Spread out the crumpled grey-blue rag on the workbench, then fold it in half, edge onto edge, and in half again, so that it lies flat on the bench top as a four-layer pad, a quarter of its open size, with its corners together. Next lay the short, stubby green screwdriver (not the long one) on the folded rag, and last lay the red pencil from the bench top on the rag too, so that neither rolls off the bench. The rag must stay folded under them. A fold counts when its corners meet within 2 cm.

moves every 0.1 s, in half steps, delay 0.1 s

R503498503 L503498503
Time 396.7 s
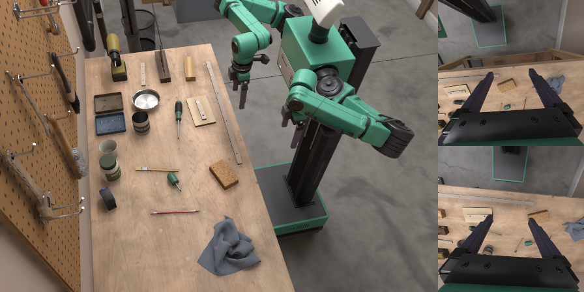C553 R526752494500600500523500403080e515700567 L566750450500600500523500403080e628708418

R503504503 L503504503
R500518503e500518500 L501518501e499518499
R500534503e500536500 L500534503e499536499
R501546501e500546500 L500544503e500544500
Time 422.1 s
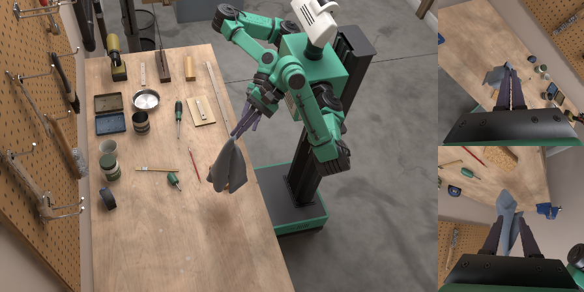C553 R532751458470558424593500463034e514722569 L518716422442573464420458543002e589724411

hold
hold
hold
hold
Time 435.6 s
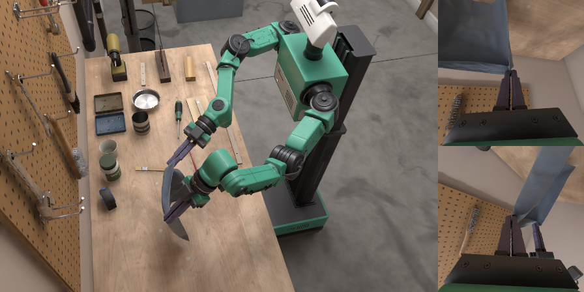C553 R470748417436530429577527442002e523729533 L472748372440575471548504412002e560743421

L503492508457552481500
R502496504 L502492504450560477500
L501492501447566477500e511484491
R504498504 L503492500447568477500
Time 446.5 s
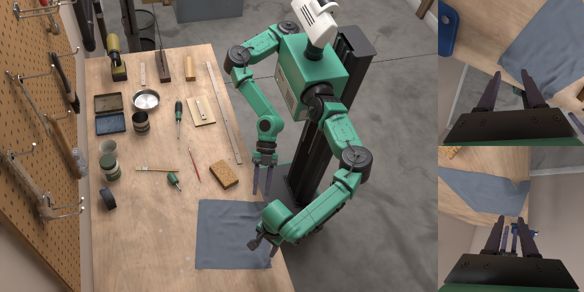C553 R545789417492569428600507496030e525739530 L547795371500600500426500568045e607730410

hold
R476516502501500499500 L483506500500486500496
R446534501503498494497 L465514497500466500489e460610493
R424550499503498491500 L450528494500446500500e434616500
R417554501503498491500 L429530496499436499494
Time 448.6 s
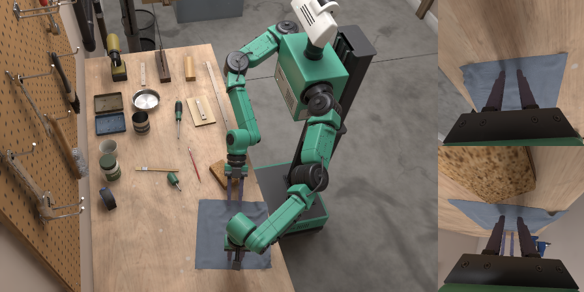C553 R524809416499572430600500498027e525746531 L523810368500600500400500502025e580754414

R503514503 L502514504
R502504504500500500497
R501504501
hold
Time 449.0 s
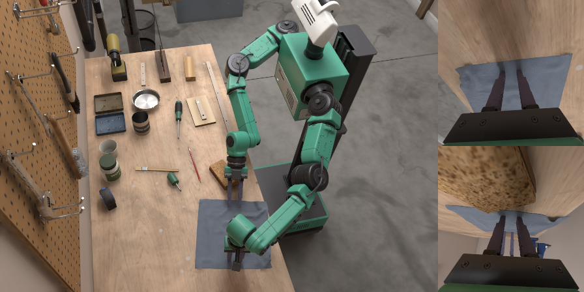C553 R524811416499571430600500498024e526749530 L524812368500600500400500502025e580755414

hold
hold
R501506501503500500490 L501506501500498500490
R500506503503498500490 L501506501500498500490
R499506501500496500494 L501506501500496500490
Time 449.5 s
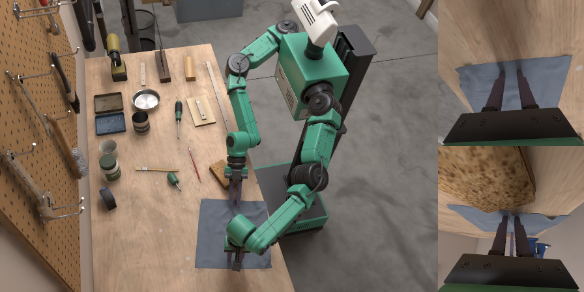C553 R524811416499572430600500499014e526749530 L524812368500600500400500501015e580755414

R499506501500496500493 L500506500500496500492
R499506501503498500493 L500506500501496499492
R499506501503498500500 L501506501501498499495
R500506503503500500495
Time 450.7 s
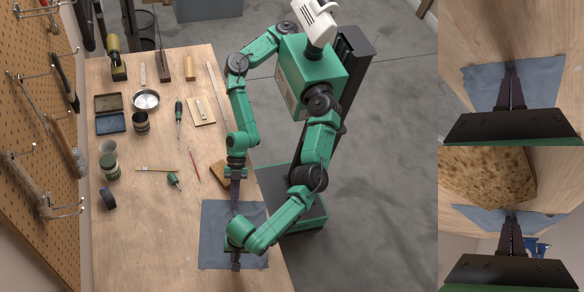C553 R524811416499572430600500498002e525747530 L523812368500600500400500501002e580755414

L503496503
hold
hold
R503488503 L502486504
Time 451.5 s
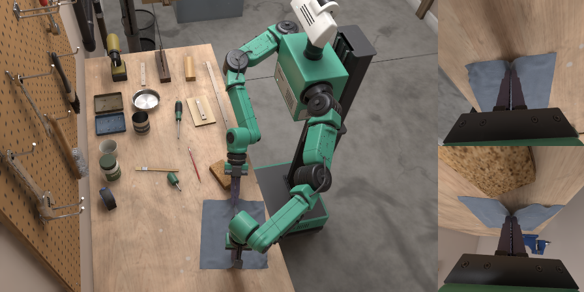C553 R524804416499572430600500498002e524745531 L523805368496600500400496502002e582754413

R499422504e497454503 L500416503502500516500e508488494
R493418502500502503500 L494414503501500520500e511486494
R484422502499504504500 L485422505499500521500
R472436501497508506500 L472434504499500524500
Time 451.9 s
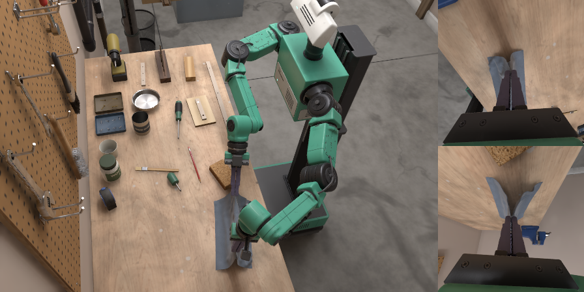C553 R523787416497572430600501497002e523735532 L522788368483599500401483502002e586751411

R458450501497512509500 L458448501499500527500
R442466500496514513500 L445464500498500528500
R432480499493516516500 L434478500499502530500
R428490498492518517500 L426490499499502533500
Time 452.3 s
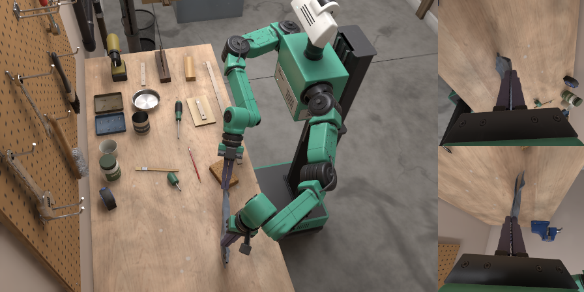C553 R512778416486569429599509488002e523731533 L512778368464593499407464502002e585749411

R424498499492520517500 L425496498498500534500
R429500499492518517500e506512494 L429500499498500531500
R436500500491516516500e505512491 L435500499498500528500
R446498501492514514500 L445500500498500523500
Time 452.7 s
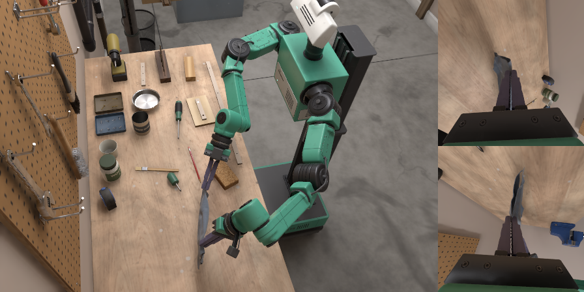C553 R496778415468562429595520474002e524733532 L495778367444583499417444503002e581752413

R458498501493510510500 L458498501498500520500
R472498501496508507500 L473498502498500514500
R484500502496504504500 L484500502497498509500
R494498503497502503500 L494498503
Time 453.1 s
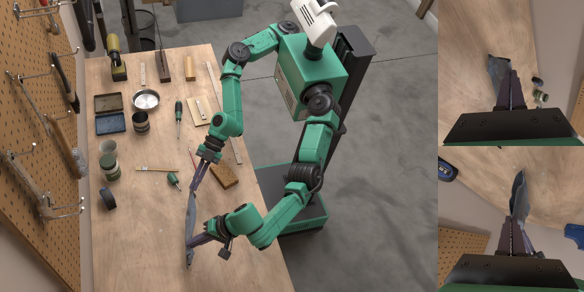C553 R487778414459557429591524467002e524735531 L486778366434575499425434504002e577754414

hold
hold
hold
hold
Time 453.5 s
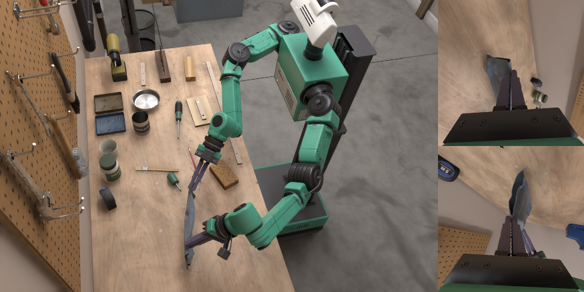C553 R486778414458556429591525466002e524736531 L486778367433574498426433504002e577755415

hold
hold
hold
hold
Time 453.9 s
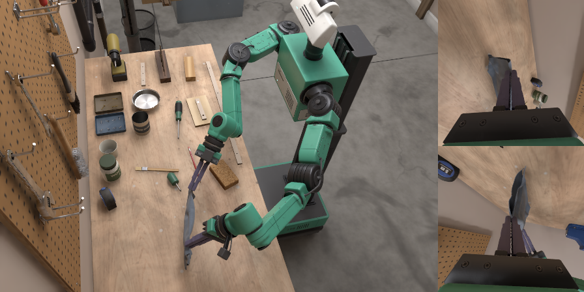C553 R486778414458556429591525466002e524736531 L486778366433574498426433504002e577755415

hold
hold
hold
R504502504 L504500504
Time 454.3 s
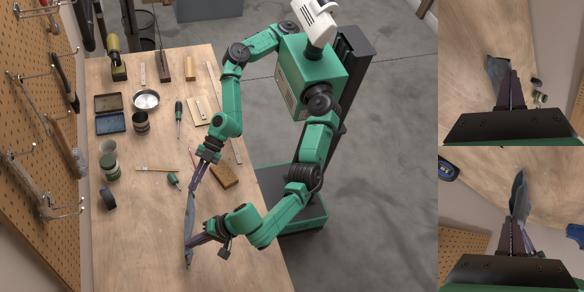C553 R486778414458556429591525466002e524736531 L486778366433574498426433504002e577755415

R516516504501498499500 L516514504501500493500
R530528503503496497500 L531528502501500484500
R544526503504492493500 L542526502501500479500
R551518502505488489500 L550520503501500476500
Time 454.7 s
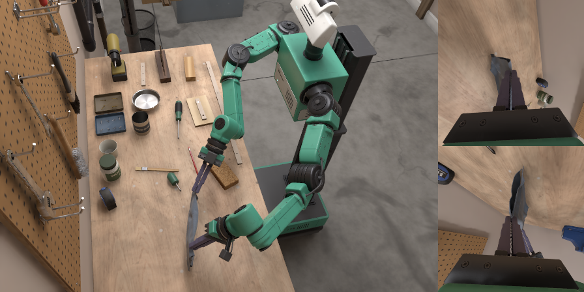C553 R491782414461558429592524469002e524738531 L490782366439579498421439503002e578755414

R552514503507486487500 L555514503501500476500
R554514504507486487500e503488497 L554512504502500474500e501492499
R554514504507486487500 L555512503502500474500e497488497
R552516503507486487500 L552514503502500474500
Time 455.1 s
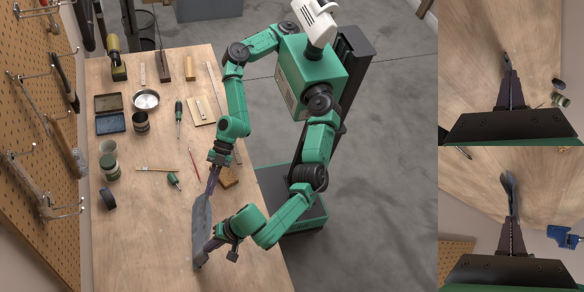C553 R502786414474564428597516479002e524736531 L501786366455589499411455502002e580753413

R554516501505486489500 L555518503502500474500
R558522503503486489500 L558522503502500477500
R558530503500490492500 L558530503500500486500
R555538503498494496500 L555538503500500494500
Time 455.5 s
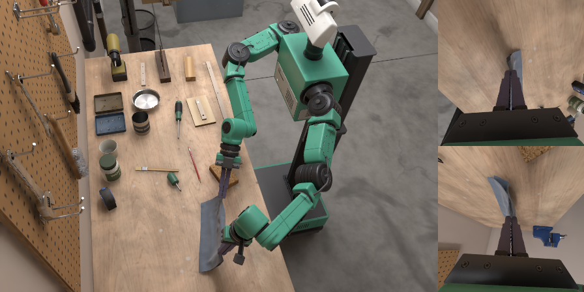C553 R513791414487568428599508489002e524736531 L513791366471596500404471502002e582751412

R554542501497496497500 L555542503
R554542501497496497500 L552542503
R550540503497496497500 L550540503
R547538503497496497500 L547538503500500503500
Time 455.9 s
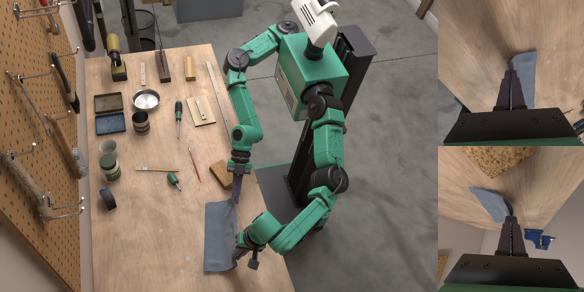C553 R525800414491567427600506492002e524743531 L524800366472596500404472502002e595754411

R542532502497494494500 L543532505502500507500
R537526502498494493500 L538528506502500510500
R531522502500494494500e507508496 L535524503500500511500
R528520502500494497524e507506496 L533520503499500510524
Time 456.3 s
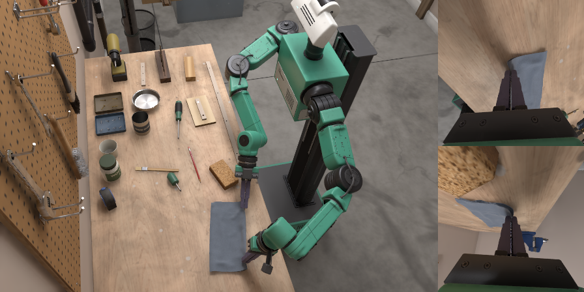C553 R533807413496567426600501496002e526750530 L532807366466594501406466502002e606755412

R518510504 L523512502500500506500
R511502503 L513502504
R509496503500500497500 L510496504
R513494504 L514494502
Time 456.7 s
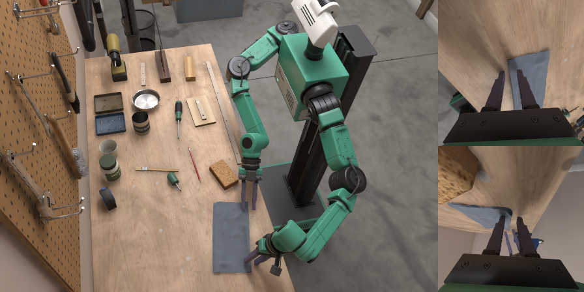C553 R537810413498567426600500498026e527751530 L536809366462593501407462502026e611760415

R520490502500500500500 L520490502
R523482502 L523482502
R520458502 L518460504
R513436504 L513436504
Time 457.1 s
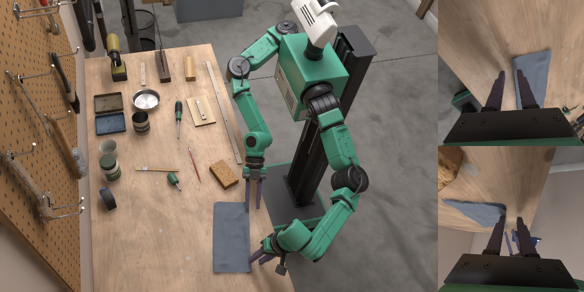C553 R541806413499567426600500498026e527751529 L540807365462593501407462502026e614761415

R506424503 L507422504
R503426503e496450496 L503424506
R503454503 L502452504
R501484501
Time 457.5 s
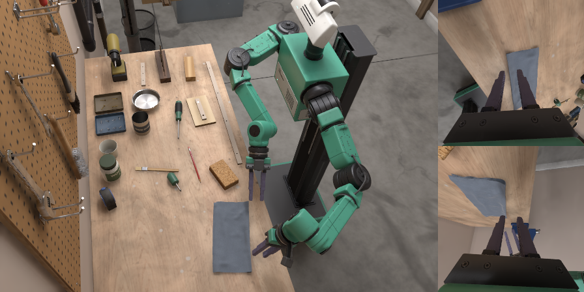C553 R542791413499567426600500498026e525742530 L541791366462593500407462502026e614756414

R501496501
hold
R500498506 L500498503
R495496523503500500500 L496500510494510497500
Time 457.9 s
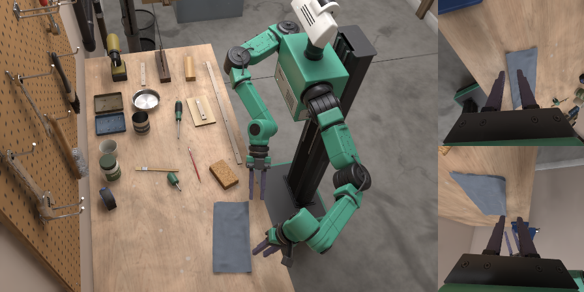C553 R542791413499567426600500498026e525740530 L541791366463593501407463502026e613756414

R490492543507500501503 L491506519490524493504
R482488568513500501500 L484510526486538489500
R477486591518500501506e469456556 L477514533481552488504
R470484613523500502500e469446570 L474516539483560486500
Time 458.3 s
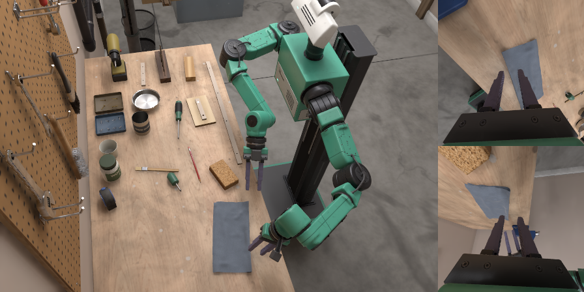C553 R539789424498572430600500498032e521737536 L538793369469595500408469525034e612754413

R467480628526502502503e474444580 L474518542483564483503
R465480635527502501500e480450588 L473518540484566485500
R465480638530500501503e488454591 L471518542485566486503
R465480638530500501500e498458589 L473518540488566486500
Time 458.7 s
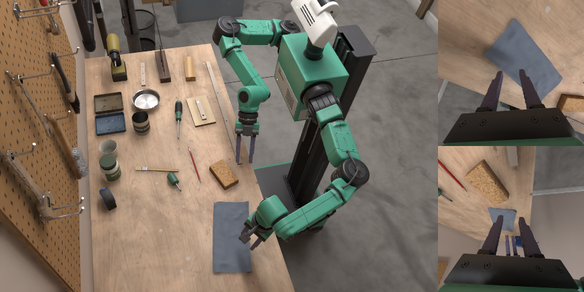C553 R531785452496583444600502497038e515726554 L531798378481598500429486569040e608746410

R465480638530500501503e504466589 L474518539490566485503
R464480640530500501500e511474587 L473516537493566485500
R464480640530500501503e518478586 L473516537494564486500
R464480640530502501500 L477514533497552489500
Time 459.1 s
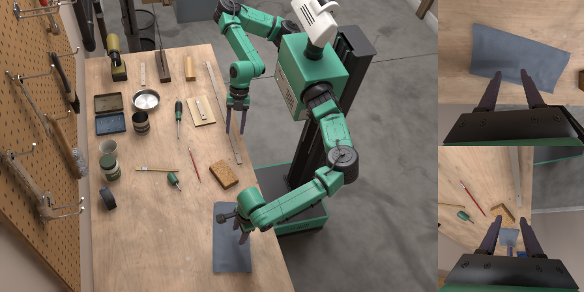C553 R523781481496592462600504497044e515718575 L525802386494600500471499596043e598729410

R465478638531502502503 L484510526501538493500
R465478638531500502500 L489506517501526496500
R465480635530500501500e534498571 L495502511500516497503
R467482628527502501500e537498563 L499498507500508500500
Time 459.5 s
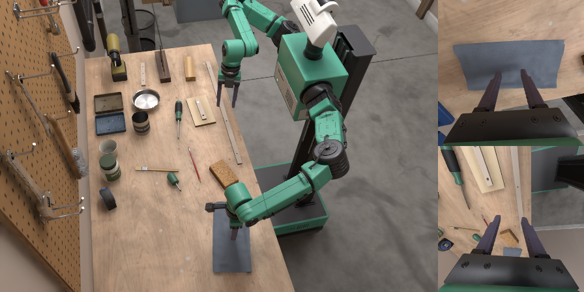C553 R515776511494598482600506498047e521717594 L522805390500600500497500600043e589725411

R472482614524502501503 L500498503
R482488580518500501500
R488492547513500501500 L501498501
R492494531508500500500
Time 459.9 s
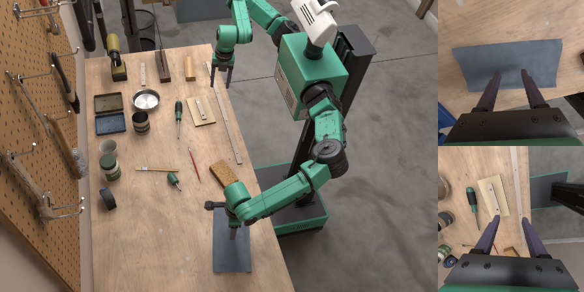C553 R509773531493600496600507498050e528718606 L521805391500600500499500600046e588725411

R494496527506500500500
R496498518
R500498508
hold
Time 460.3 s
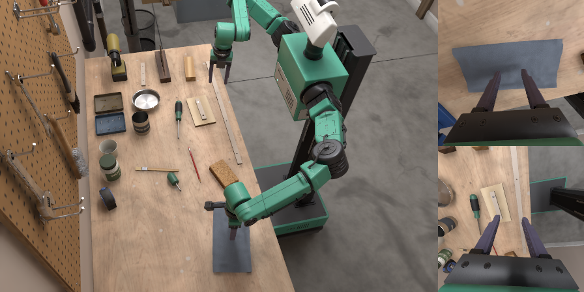C553 R508773535493600499600507498050e530719608 L521805391500600500499500600046e588725411

hold
hold
hold
R501500501
R501500501501500501500 L503496500
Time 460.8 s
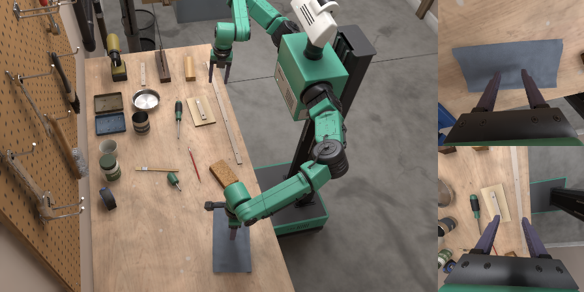C553 R508773535493600499600507498050e530719608 L521805391500600500499500600046e588725411

hold
R501498501500500500500
hold
hold
L500520503
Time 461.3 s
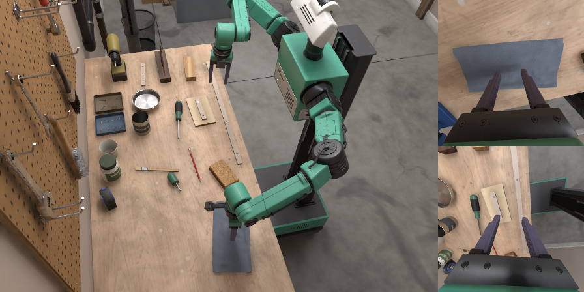C553 R508773535493600500600507498050e530718608 L521805390500600500499500600046e588725411

L500542503
R501500501 L501540501
L501528501
L501514501
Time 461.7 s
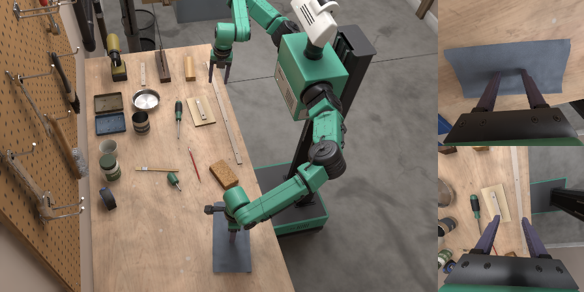C553 R508773535493600500600507498050e530718608 L521811390500600500499500600046e586726411

L503506503500500500497
hold
hold
hold
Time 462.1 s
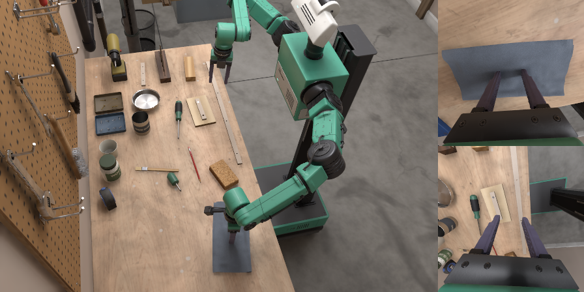C553 R508773535493600500600507498050e530718608 L521812390500600500499500600043e585726411

hold
hold
L503506500500498500490
L503506500500498500490
L504506501500498500491
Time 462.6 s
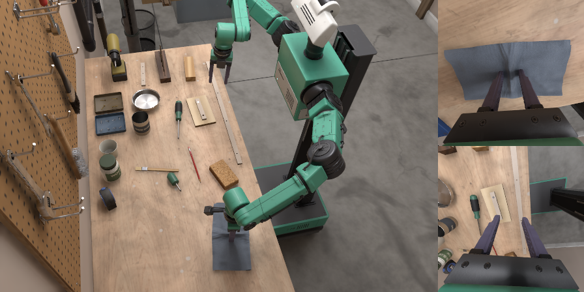C553 R508773535493600500600507498050e530718608 L521812391500600500499500600033e585726411

L504506501500496500490
L503506500500496500490
L503506500500496500490
L503506500500496500490
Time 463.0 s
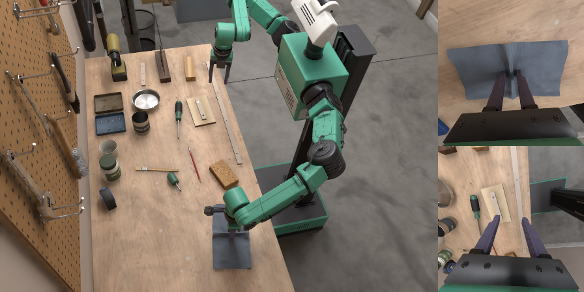C553 R508773535493600500600507498050e529718608 L521812391499600500497500600023e585726411

L503506500500498497491
L504506498500500497493
L504506501500502500500
hold
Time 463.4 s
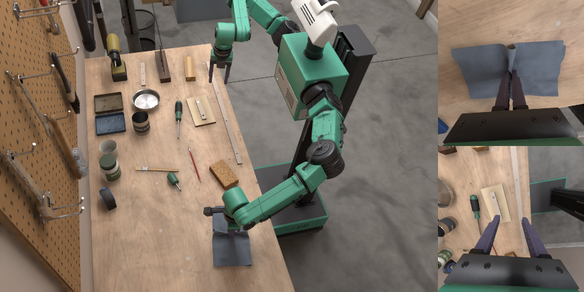C553 R508773535493600500600507498050e529718608 L521812390500600500495500600004e585726411

L504506501500502500495
L504506501501504499500
hold
L504500501500502500500
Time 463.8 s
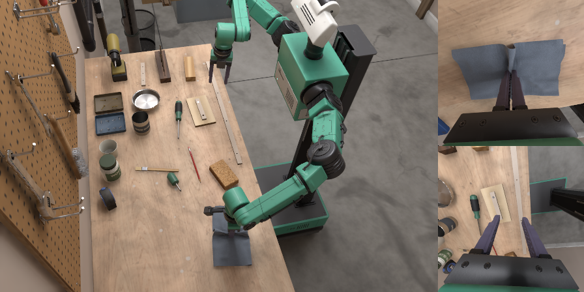C553 R508773535493600500600507498050e530718608 L521812390500600500497500600003e585726411

L504494501500504500500
hold
hold
L503496503
